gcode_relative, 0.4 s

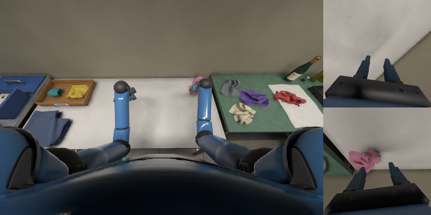R 655 -273 147, 52 -6 -85, -9 99 -13, 65. L 571 214 177, 43 0 -91, 78 50 37, 40. Base. Head 0 60. Camera 97 0 826, 50 0 -87, 0 -100 0

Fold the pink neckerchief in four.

T1 G91 G1 X12.2 Y-33.9 Z-4.9 A3.9 B-0.9 C-8.8 S70.5
